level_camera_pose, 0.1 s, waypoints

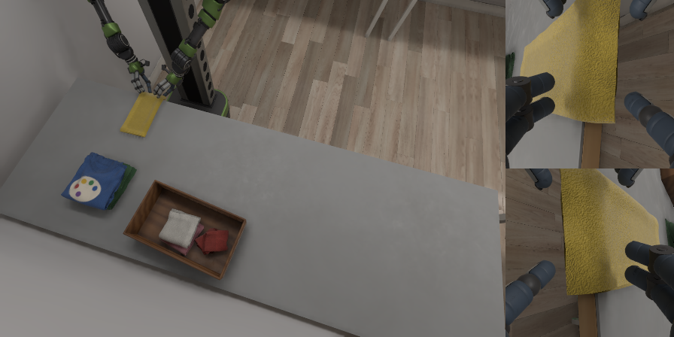R -567 1044 821, 32 50 -81, -16 -81 -57, 59, tips 0 -39 145, 12 38 147, -12 38 146. L -478 1043 793, -70 50 -51, 17 81 56, 59, tips 0 39 146, 12 -38 147, -12 -38 146. Base. Camera 1835, 1 94 34, 100 -1 0
R358761455532550419484419443059t500500500i500500500m500500500 L381761448430550449517581556059t500500500i500500500m500500500 B500500500

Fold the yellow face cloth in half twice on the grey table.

R358761455532550419484419443060i500501500m500501500 L381761448430550449516581556060
